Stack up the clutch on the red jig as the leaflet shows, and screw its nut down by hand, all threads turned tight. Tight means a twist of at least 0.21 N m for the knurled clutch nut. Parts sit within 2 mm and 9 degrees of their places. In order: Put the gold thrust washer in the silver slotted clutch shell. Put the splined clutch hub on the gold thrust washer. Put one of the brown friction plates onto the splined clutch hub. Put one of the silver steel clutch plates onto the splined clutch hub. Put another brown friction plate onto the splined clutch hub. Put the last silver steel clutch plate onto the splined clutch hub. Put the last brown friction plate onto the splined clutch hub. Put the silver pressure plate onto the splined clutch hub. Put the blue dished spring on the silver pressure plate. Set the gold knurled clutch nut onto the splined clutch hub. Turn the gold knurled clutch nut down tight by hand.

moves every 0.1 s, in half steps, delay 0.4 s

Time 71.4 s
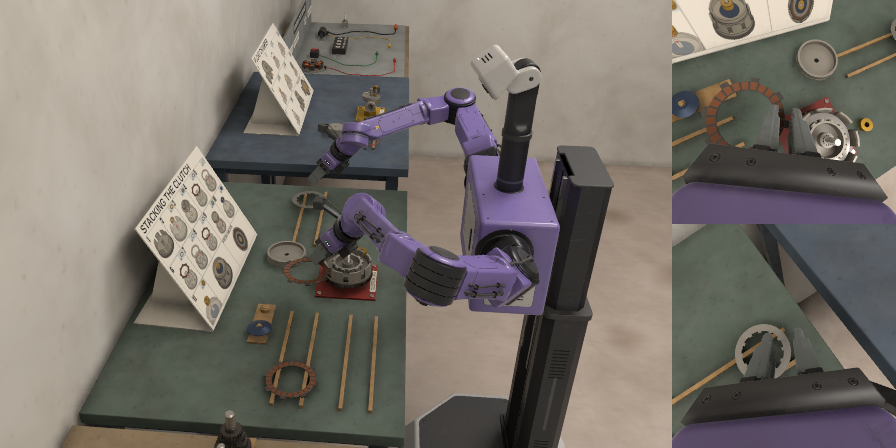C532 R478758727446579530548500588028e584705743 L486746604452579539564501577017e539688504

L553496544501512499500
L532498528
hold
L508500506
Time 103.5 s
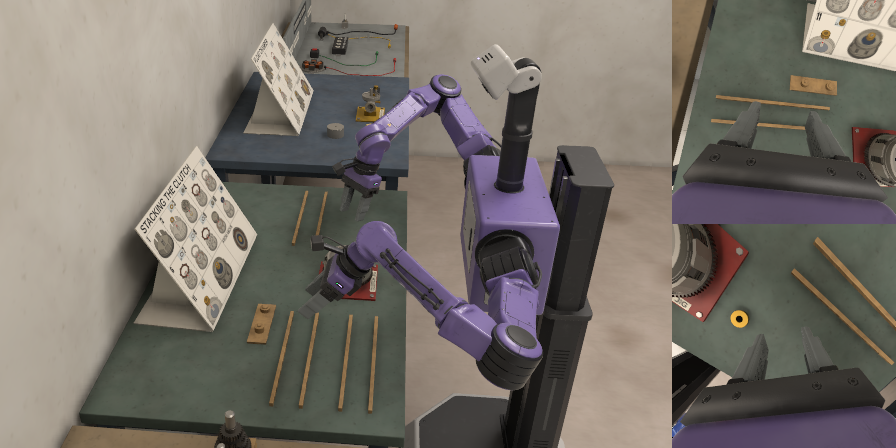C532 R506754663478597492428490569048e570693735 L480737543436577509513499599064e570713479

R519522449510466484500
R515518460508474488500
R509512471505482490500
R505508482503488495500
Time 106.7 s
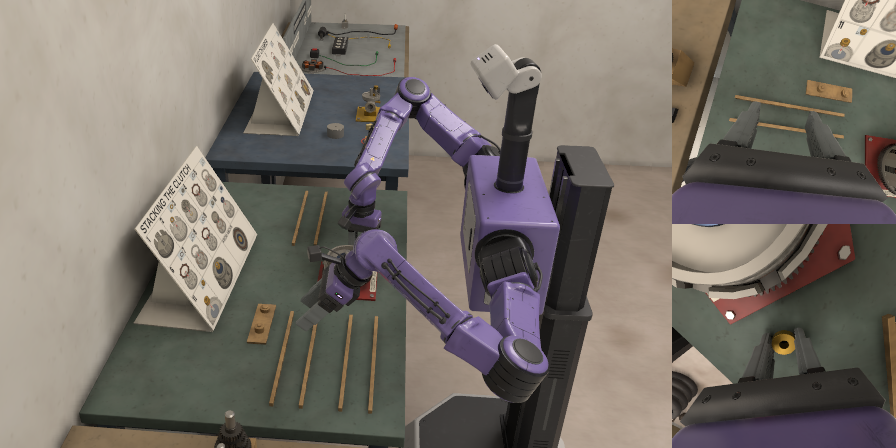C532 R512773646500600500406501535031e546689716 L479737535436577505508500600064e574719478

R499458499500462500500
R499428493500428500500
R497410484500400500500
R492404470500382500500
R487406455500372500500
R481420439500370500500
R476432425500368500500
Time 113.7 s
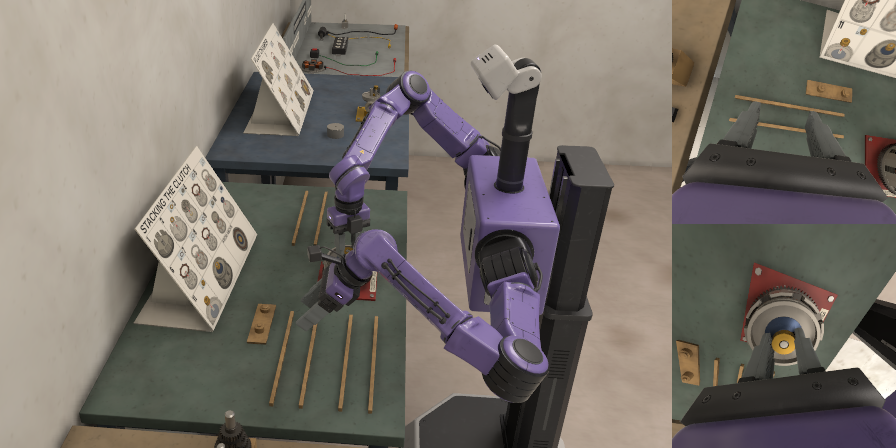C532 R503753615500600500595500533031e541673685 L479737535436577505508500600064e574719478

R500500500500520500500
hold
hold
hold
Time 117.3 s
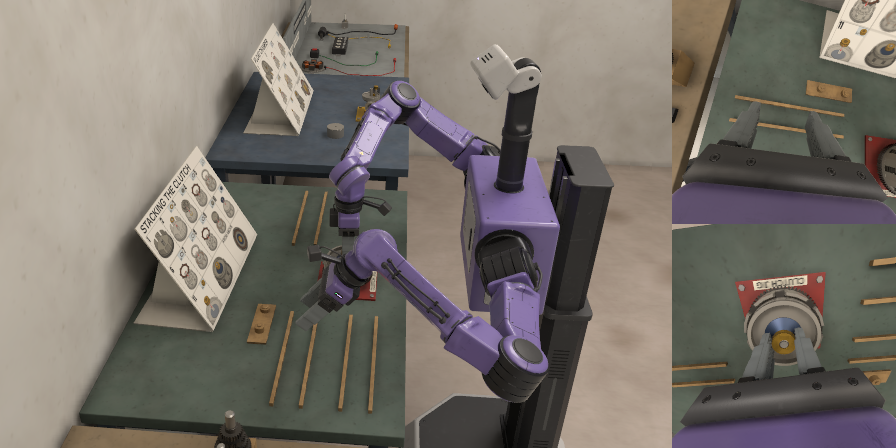C532 R503753615500600500503500400031e535682691 L479736535436577505508500600064e574719478

R500500500500646500500
R500500500500648500500
R500500500500646500500
R500500500500646500500
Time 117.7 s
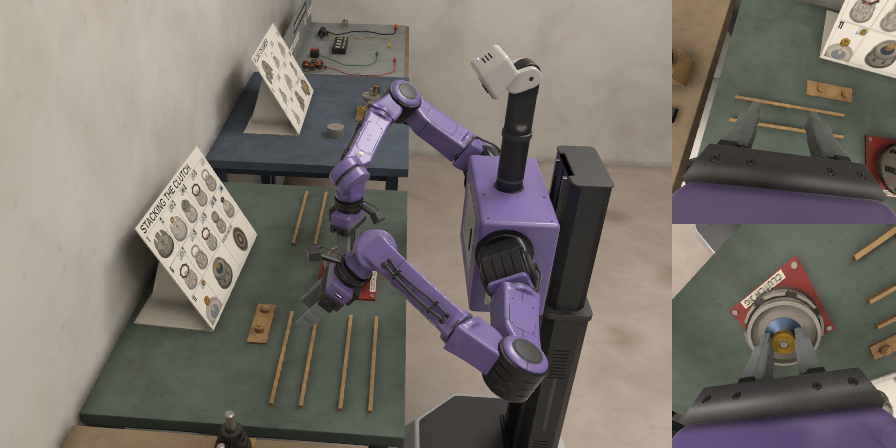C532 R503753615500600500443500418031e536681690 L479736535436577505508500600064e573719478

R500500500500646500500
R500500500500648500500e506488495
R500500500500648500500
R500500500500648500500
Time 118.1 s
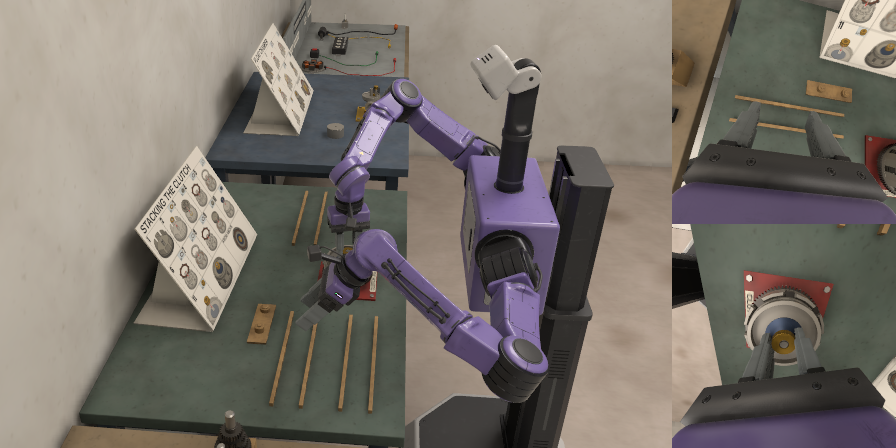C532 R503753615500600500401500487031e536680690 L479736535436577505508500600064e573719478

R500500500500646500500
R500500500500646500500
R500500500500646500500
R500500500500648500500e510484491
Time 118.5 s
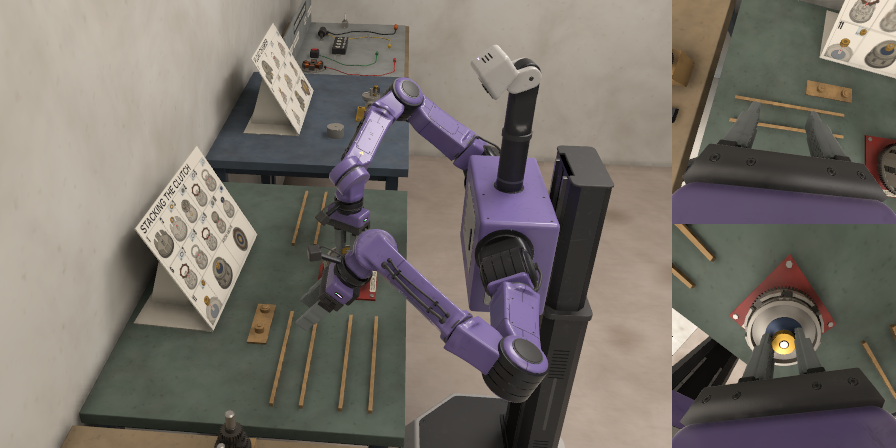C532 R503753615500600500423500564031e537679689 L479736535436577505508500600064e573719478

R500500500500648500500
R500500500500648500500
R500500500500646500500
R500500500500646500500
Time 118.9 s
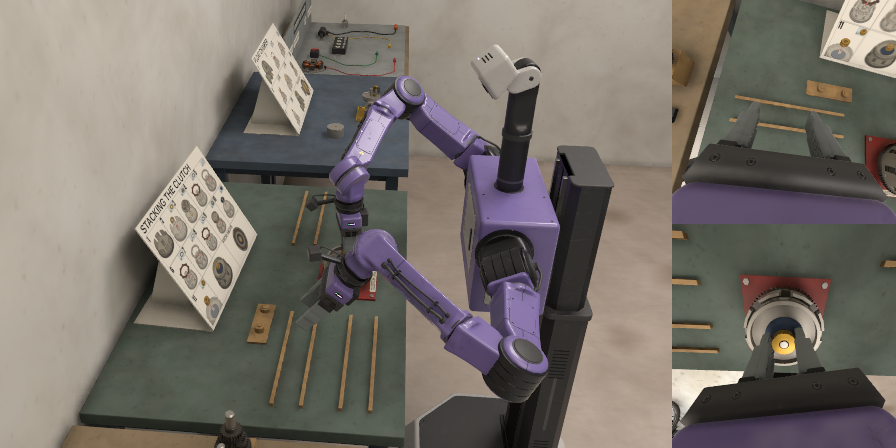C532 R503753615500600500495500600031e538678688 L479736535436577505508500600064e573719478

R500500500500646500500
R500500500500646500500
R500500500500646500500e515478484
R500500500500640500500
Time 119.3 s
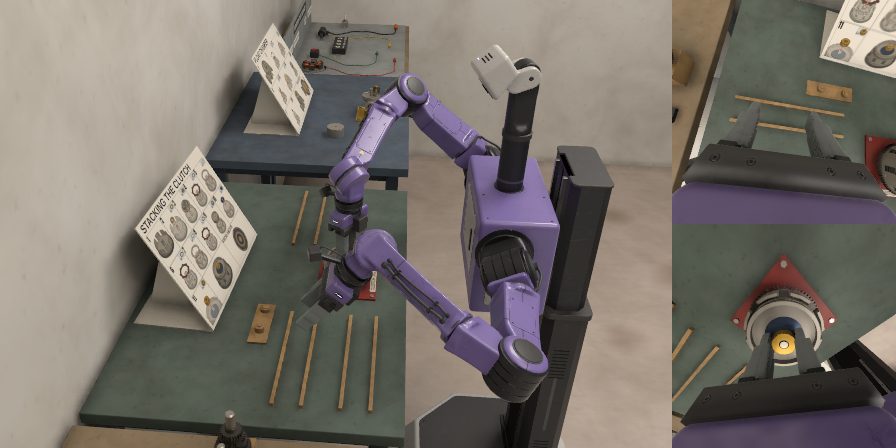C532 R503753615500600500571500571031e539675687 L479736535436577505508500600064e573719478

R500500500500602500500
hold
hold
hold
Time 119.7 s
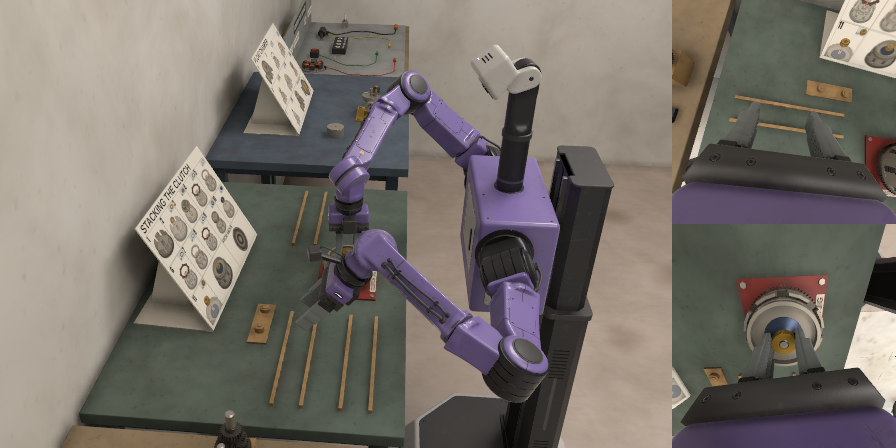C532 R503753615500600500599500486031e542672684 L479736535436577505508500600064e573719478

hold
hold
R500500500500454500510
R500500500500408500509
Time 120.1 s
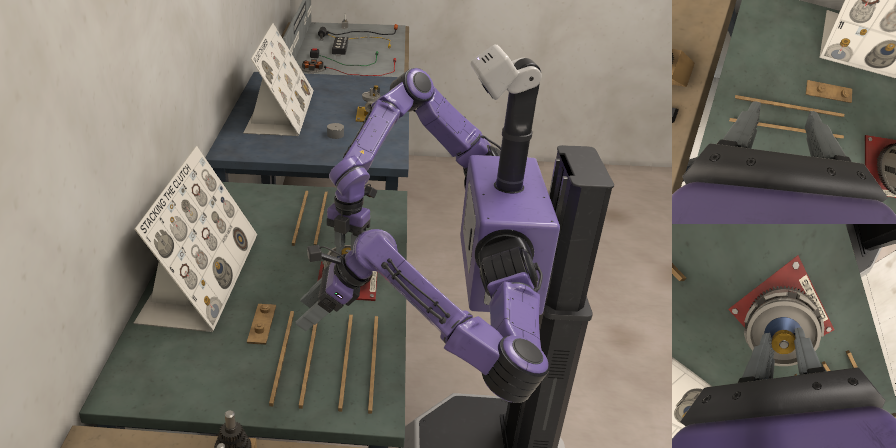C532 R503753615500600500589500453031e543671683 L479736535436577505508500600064e573719478

R500500500500372500500
R500500500500360500500
R501500501500356500500
R500500500500354500500
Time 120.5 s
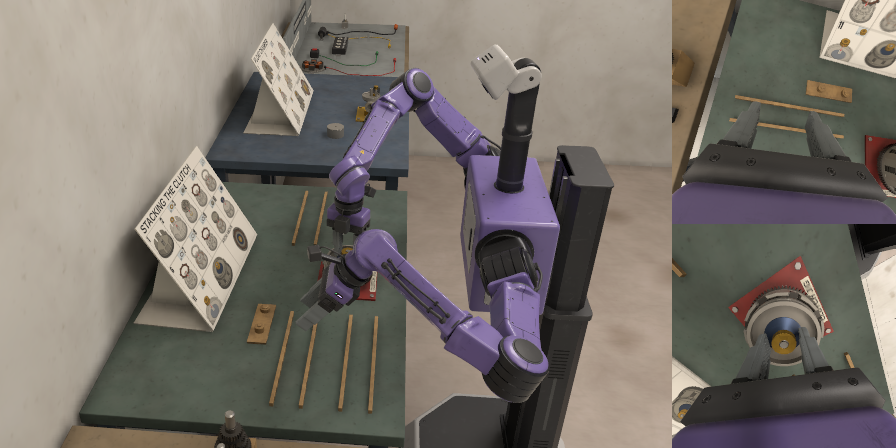C532 R503753615500600500593500463041e542671684 L479736535436577505508500600064e573719478

R501500501501352501500
R500500500500352500500
R500500500500354500500
R500500500500354500500e496508504
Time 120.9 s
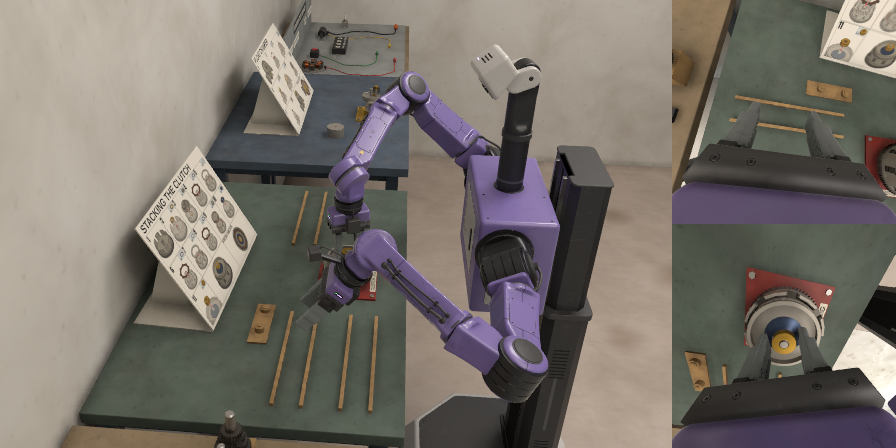C532 R503753615500600500587500549040e540675686 L479736535436577505508500600064e574719478

R500500500500354500500
R500500500500352500500
R500500500500352500500
R500500500500354500500
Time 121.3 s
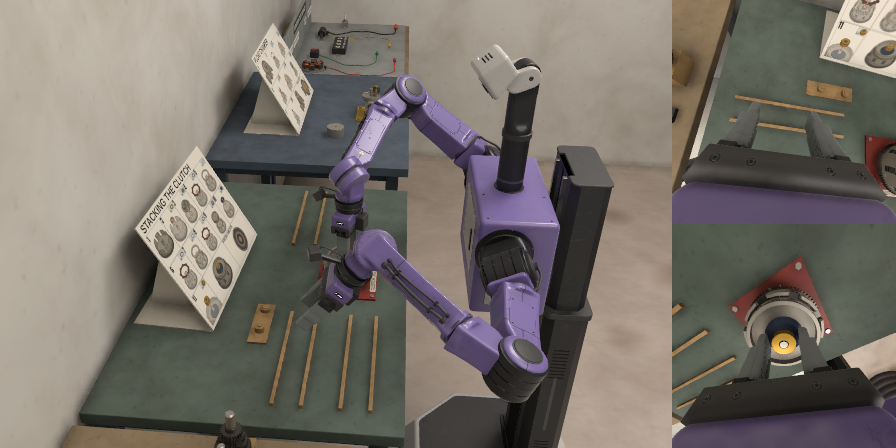C532 R503753615500600500532500595040e538677688 L479736535436577505508500600064e574719478

R500500500500354500500
R501500501500354500500
R501500501499354499500
R500498500499354499500
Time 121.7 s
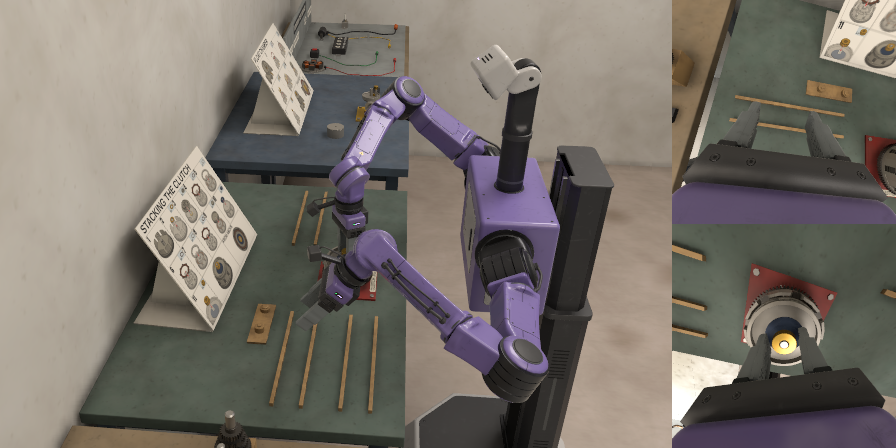C532 R503753615500600500443500582040e537679688 L479736535436577505508500600064e573719478

R500500500500354500500
R500500500500352500500e499502501
R500500500500352500500
R500500500500352500500
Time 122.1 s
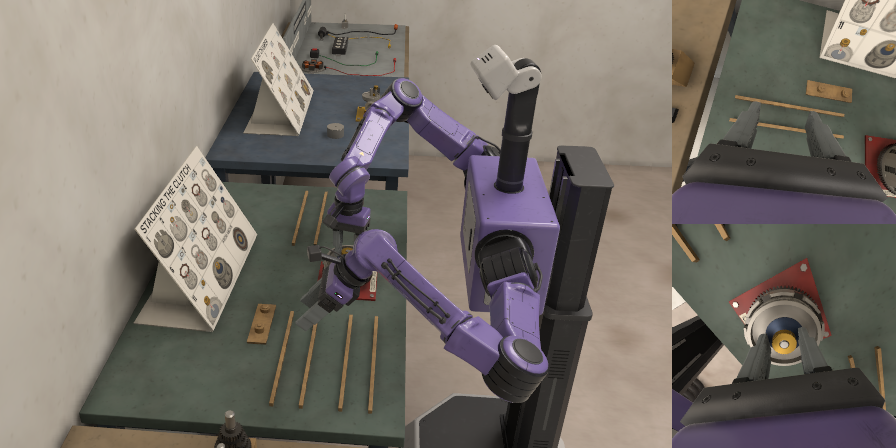C532 R503753615500600500403500524040e536680689 L479736535436577505508500600064e573719478

R500500500500354500500
R500500500500354500500
R500500500500354500500
R500500500500368500460
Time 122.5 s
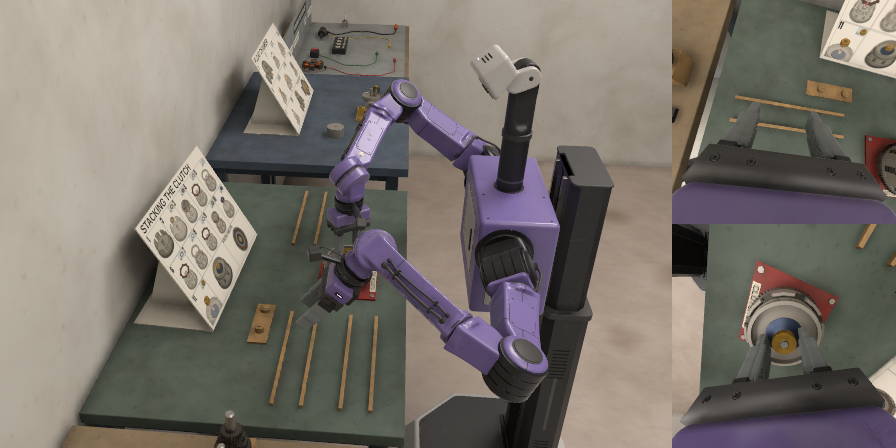C532 R503753615500600500417500444040e536681690 L479736535436577505508500600064e573719478

R500500500500446500500
R500500500500534500500
R500500500500604500500
R500500500500634500500e506490495
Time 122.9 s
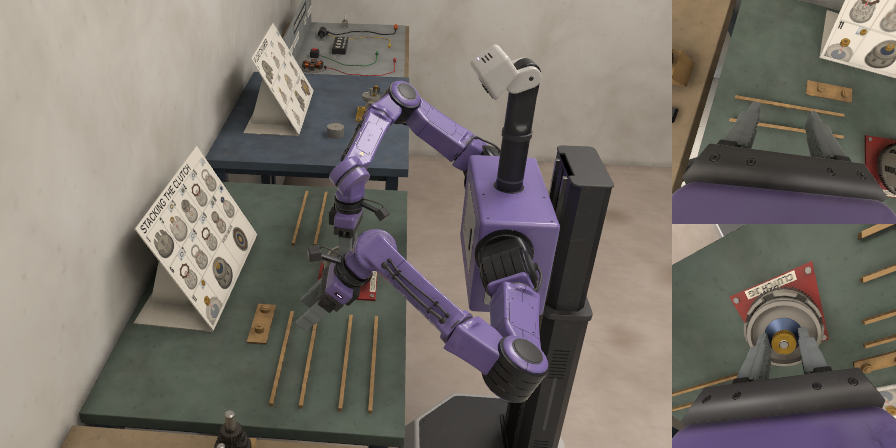C532 R503753615500600500485500401040e535682690 L479736535436577505508500600064e573719478

R500500500500644500500
R500500500500646500500
R500500500500648500500
R500500500500648500500
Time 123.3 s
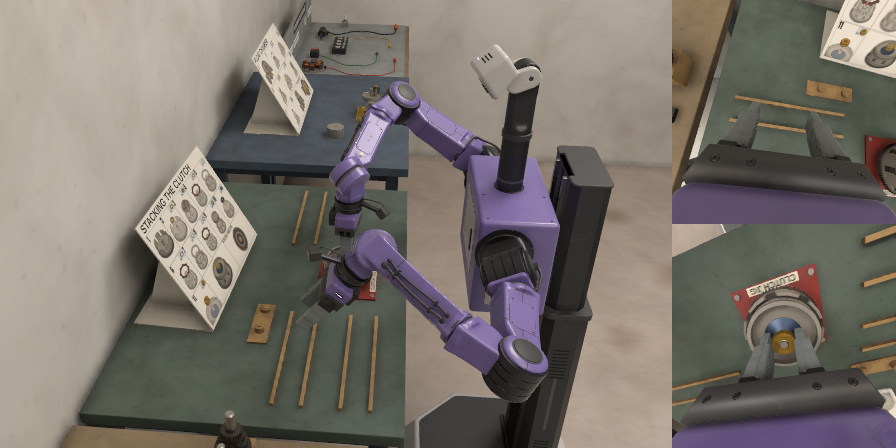C532 R503753615500600500470500404031e535682691 L479736535436577505508500600064e573719478

R500500500500648500500
R500500500500646500500
R500500500500646500500
R500500500500646500500e506488495
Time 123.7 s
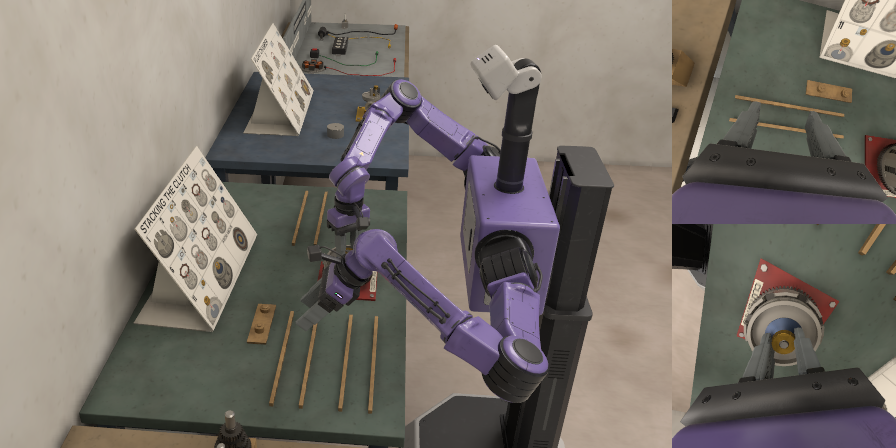C532 R503753615500600500410500457030e536681690 L479736535436577505508500600064e573719478

R500500500500648500500
R500500500500648500500
R500500500500648500500
R500500500500646500500
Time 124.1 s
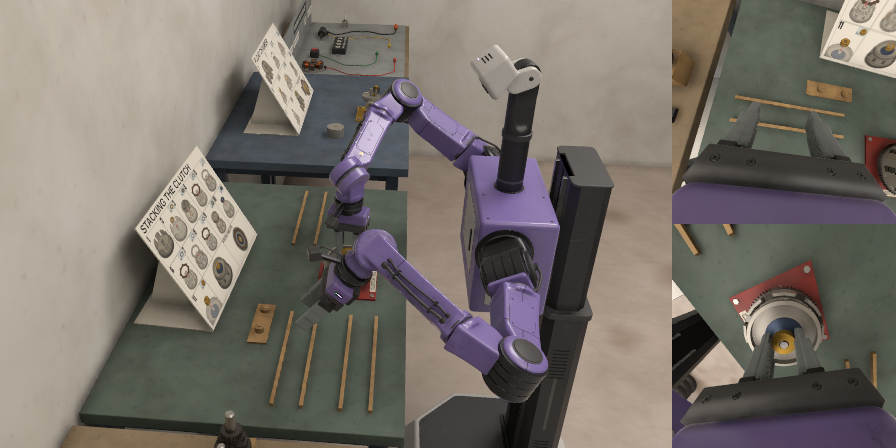C532 R503753615500600500412500547030e536680689 L479736535436577505508500600064e573719478

R500500500500646500500
R500500500500646500500e509484492
R500500500500646500500
R500500500500646500500
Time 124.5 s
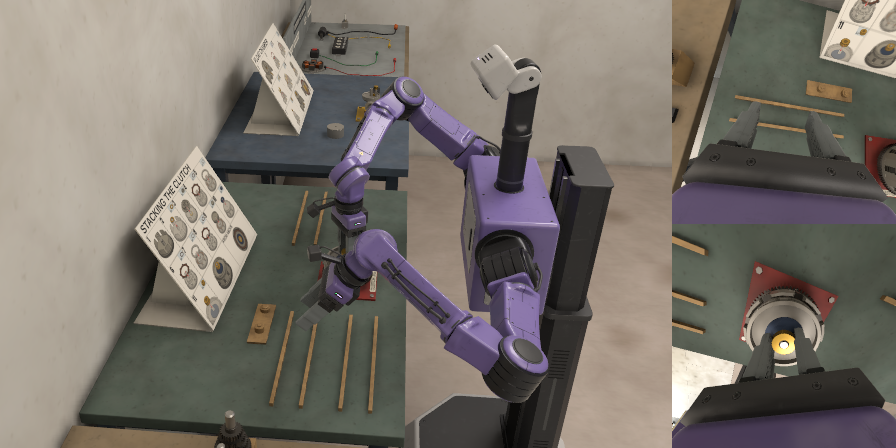C532 R503753615500600500466500594030e537678689 L479736535436577505508500600064e573719478

R500500500500648500500
R500500500500648500500
R500500500500648500500
R500500500500646500500
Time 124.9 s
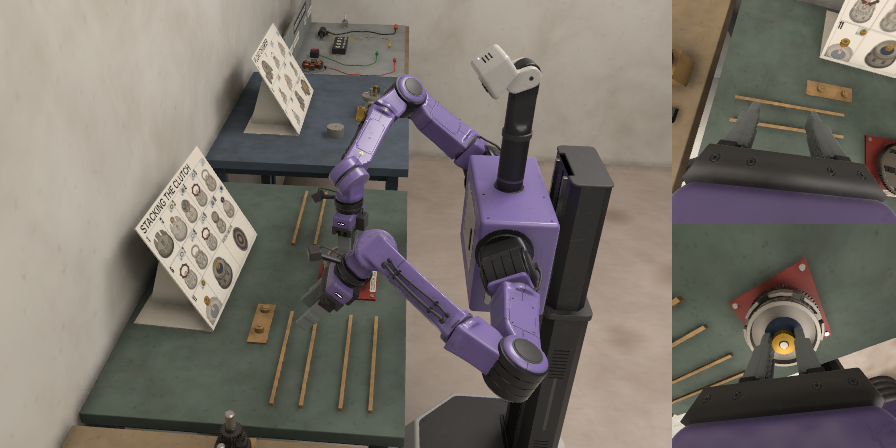C532 R503753615500600500545500589030e538676687 L479736535436577505508500600064e573719478

R500500500500646500500e515480484
R500500500500638500500
R500500500500602500500
hold
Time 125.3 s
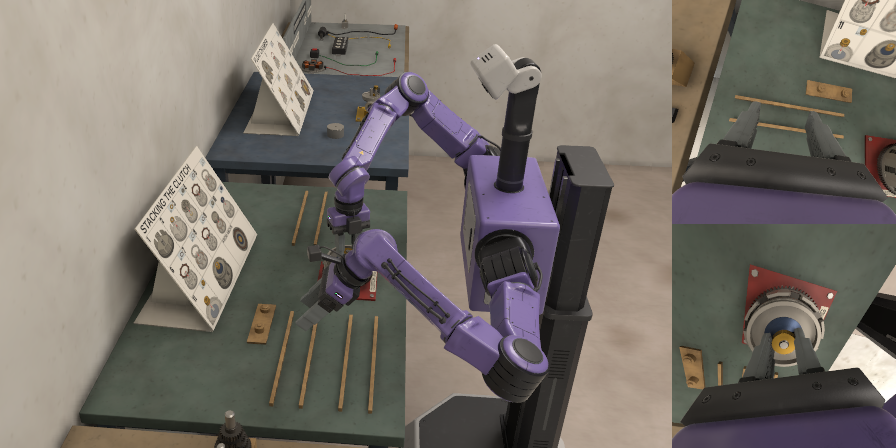C532 R503753615500600500599500516030e540674686 L479736535436577505508500600064e574719478

hold
hold
hold
hold
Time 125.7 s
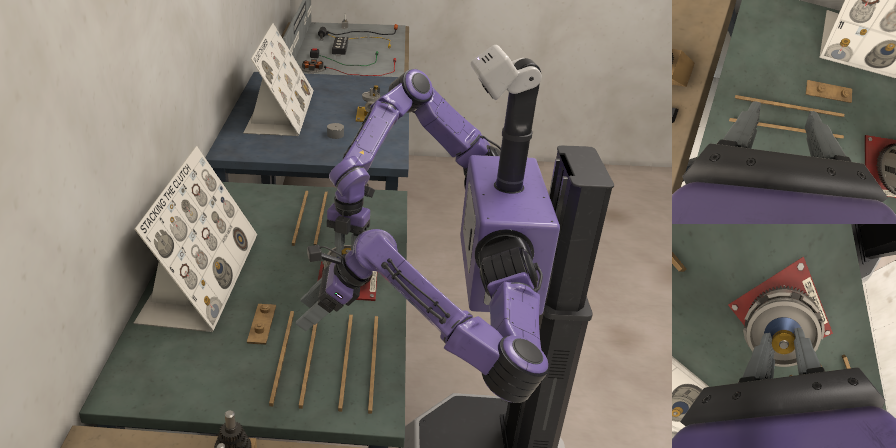C532 R503753615500600500590500457030e542671684 L479736535436577505508500600064e573719478

R500500500500454500510
R500500500500408500500
R500500500500372500500
R501500501500358500500
R501500501500354500500
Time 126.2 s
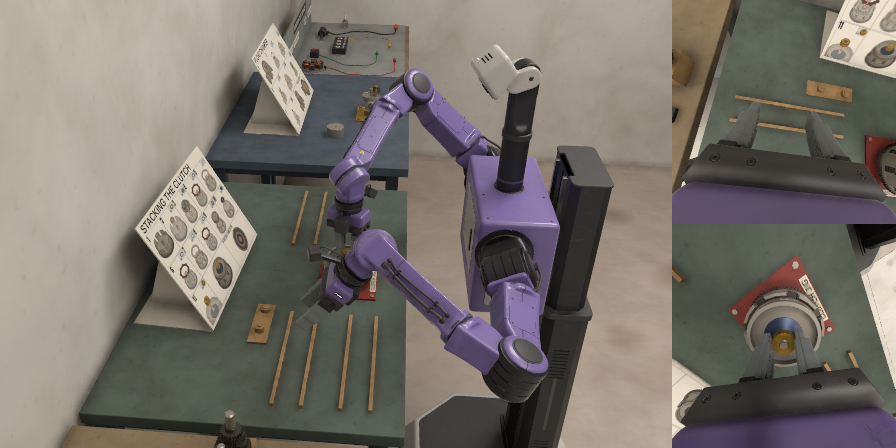C532 R503753615500600500588500453030e542671684 L479736535436577505508500600064e573719478

R501500501500354500500
R500500500501354501500
R499500501501354501500
R500500500500354500500
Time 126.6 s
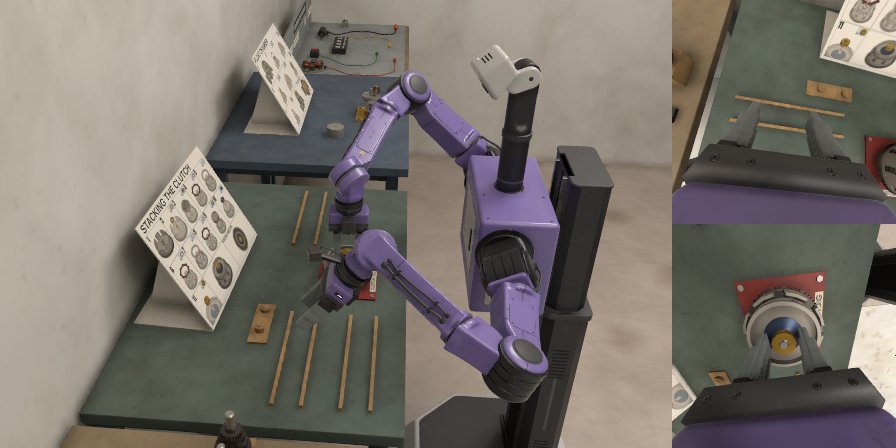C532 R503753615500600500600500510040e540674686 L479736535436577505508500600064e573719478

R500500500500354500500e496508504
R500500500500354500500
R500500500500352500500
R500500500500352500500
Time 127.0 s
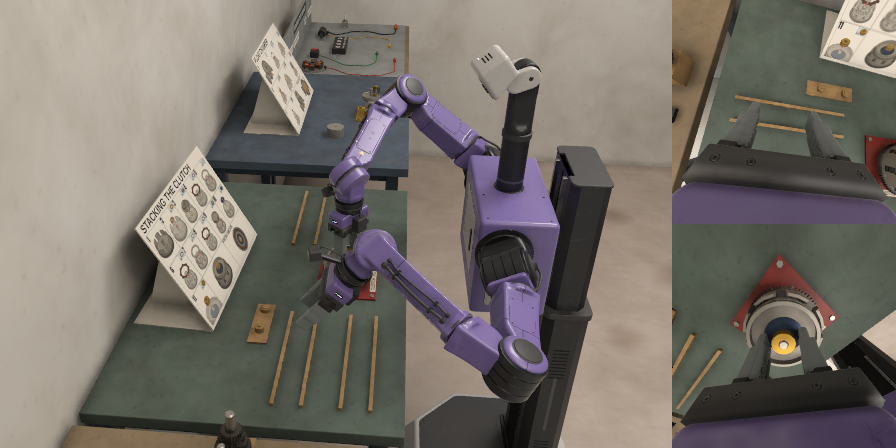C532 R503753615500600500560500580040e539676687 L479736535436577505508500600064e573719478

R500500500500352500500
R500500500500354500500
R500500500500354500500
R500498500500354500500
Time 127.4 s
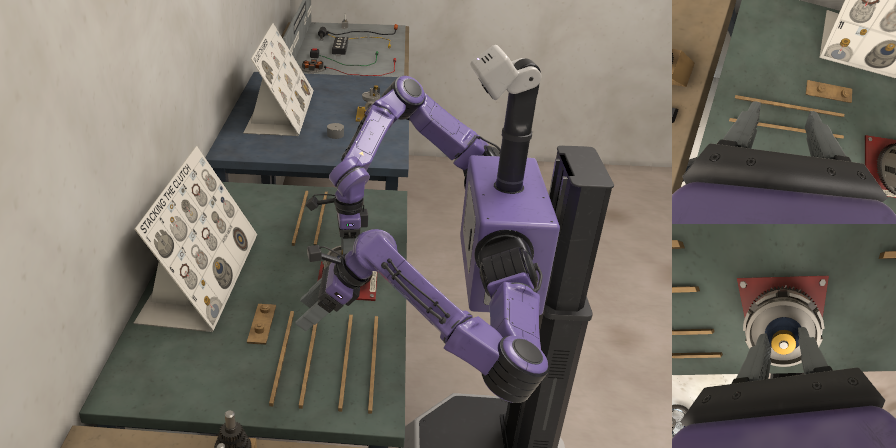C532 R503753615500600500482500598040e538678688 L479736535436577505508500600064e573719478

R500498500500354500500
R501500501500354500500
R501500501500354500500e499502501
R500500500500352500500
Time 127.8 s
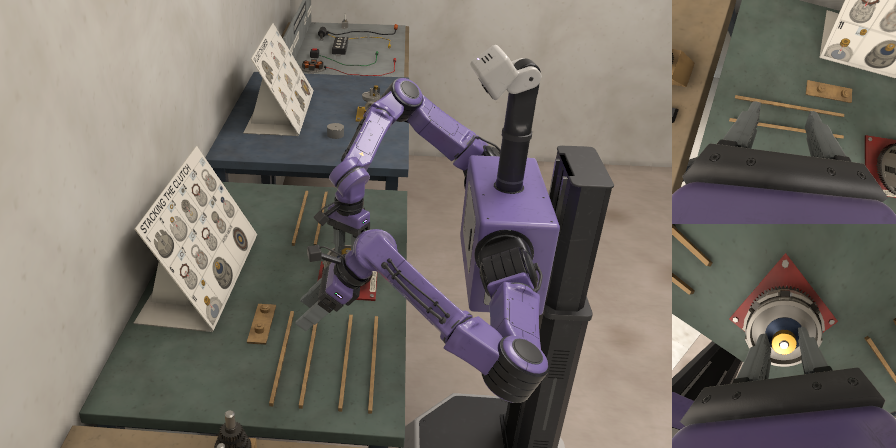C532 R503754615500600500415500553040e536680689 L479736535436577505508500600064e573719478

R500500500501352499500
R500500500501352499500
R500500500501354499500
R500500500500354500500
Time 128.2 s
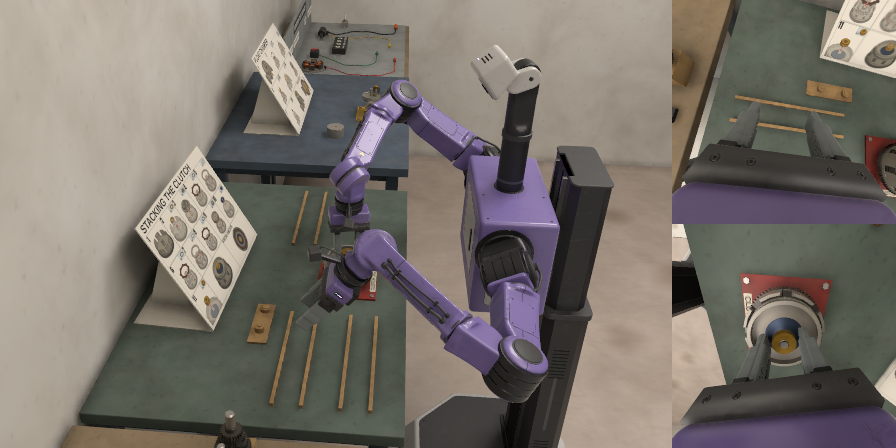C532 R503753615500600500404500473040e536681690 L479736535436577505508500600064e573719478

R500500500500370500460
R500500500500446500500
R500500500500534500500
R500500500500604500500
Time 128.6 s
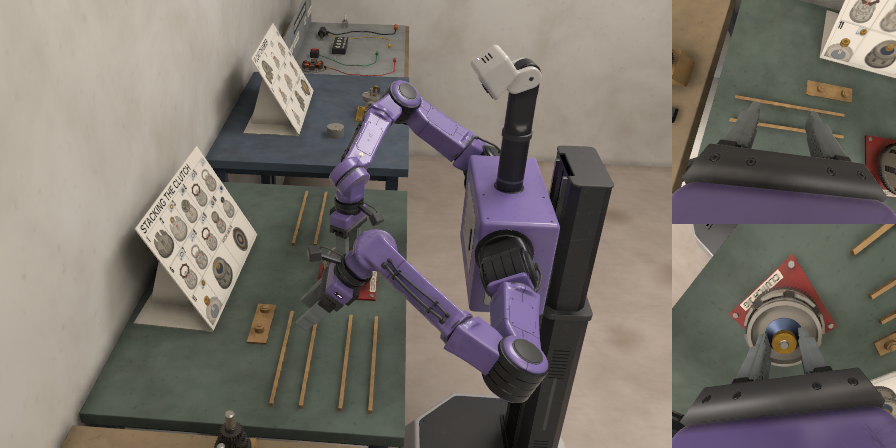C532 R503753615500600500465500406040e535682690 L479736535436577505508500600064e573719478

R500500500500634500500e504492496
R500500500500644500500
R500500500500646500500
R500500500500648500500
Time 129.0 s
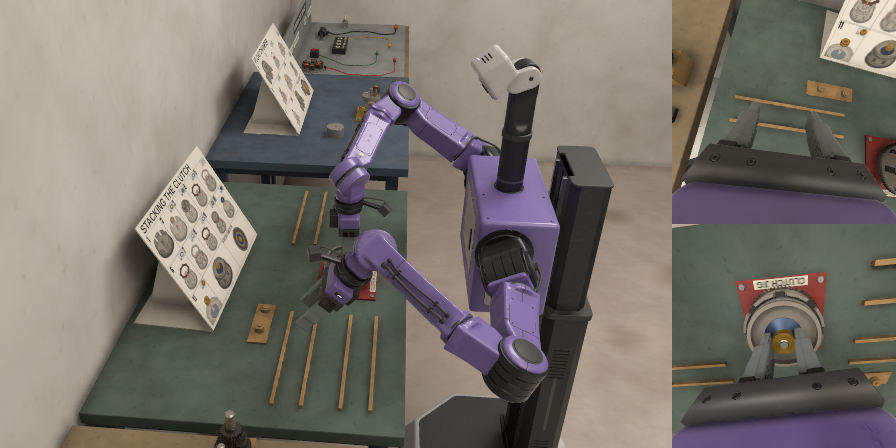C532 R503753615500600500496500400031e535683691 L479736535436577505508500600064e573719478

R500500500500648500500
R500500500500646500500
R500500500500646500500e506490498
R500500500500646500500
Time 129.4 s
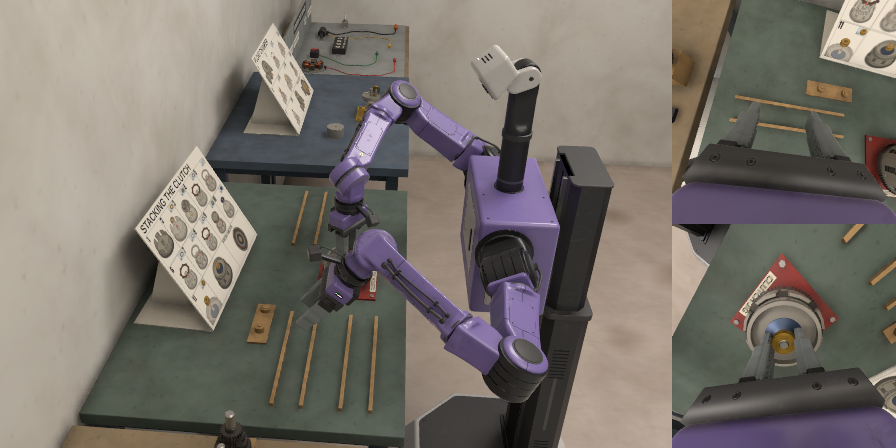C532 R503753615500600500427500431030e536682690 L479736535436577505508500600064e573719478

R500500500500648500500
R500500500500648500500
R500500500500646500500
R500500500501646501500
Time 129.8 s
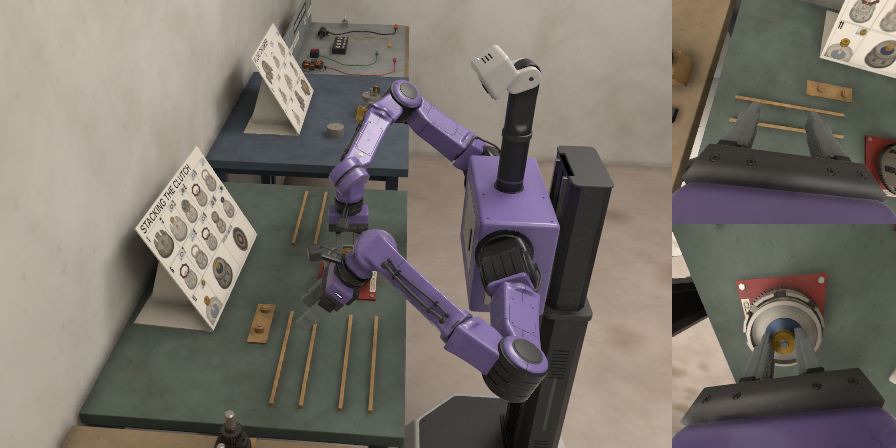C532 R503753615500600500402500518030e536680689 L479736535436577505508500600064e573719478

R500500500501646501500e507486493
R500500500501648501500
R500500500501648501500
R500500500500648500500
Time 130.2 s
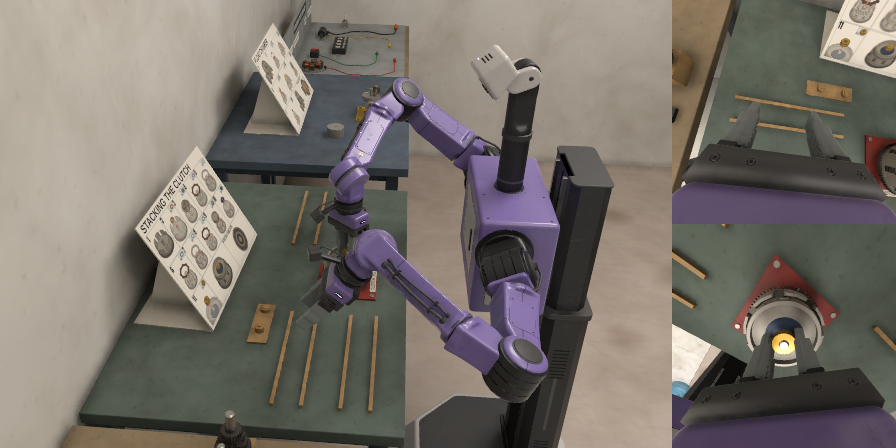C532 R503753615500600500438500579030e537679689 L479736535436577505508500600064e573719478

R500500500500646500500
R500500500500646500500e511484488
R500500500500646500500
R500500500500648500500
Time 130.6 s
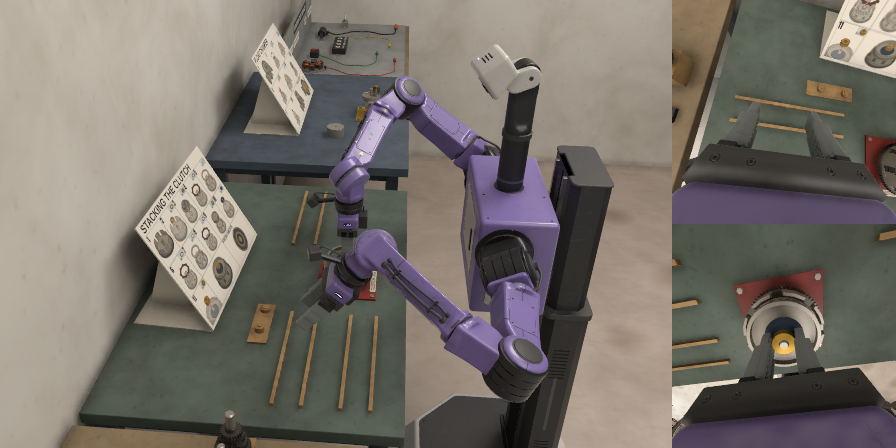C532 R503754615500600500527500596030e538677688 L479736535436577505508500600064e573719478

R500500500500648500500
R500500500500646500500
R500500500500638500500
R500500500500600500500
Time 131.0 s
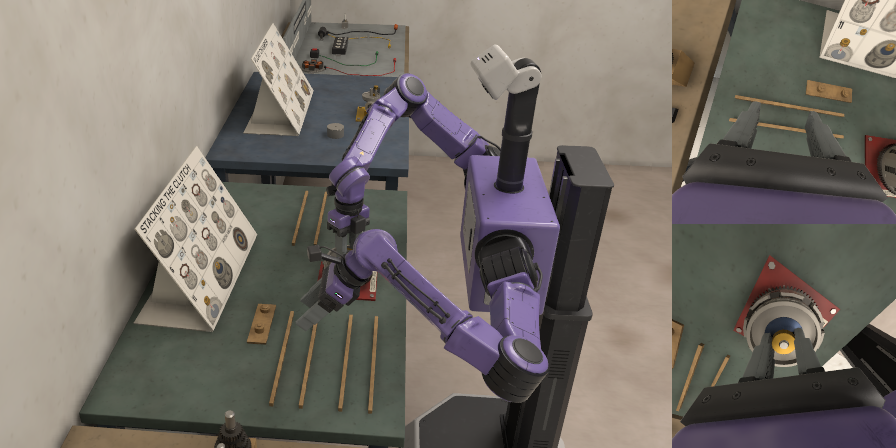C532 R503754615500600500584500555030e539675687 L479736535436577505508500600064e573719478

R500500500500556500500
R500500500500522500500
hold
hold
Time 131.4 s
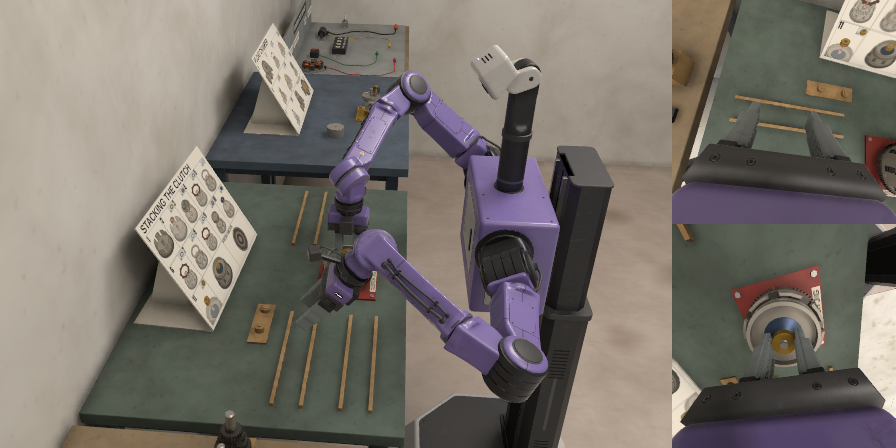C532 R503754615500600500595500468030e541673685 L479736535436577505508500600064e573719478

hold
R500500500500454500510
R500500500500408500500
R500500500500372500500e491510508
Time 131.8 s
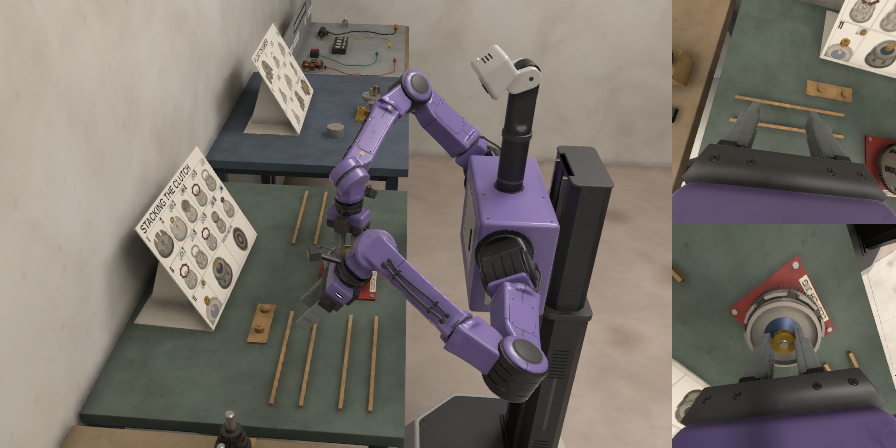C532 R503754615500600500588500453030e541672684 L479736535436577505508500600064e573719478

R500500500500358500500
R501500501500356500500
R501500501500354500500
R500500500500354500500
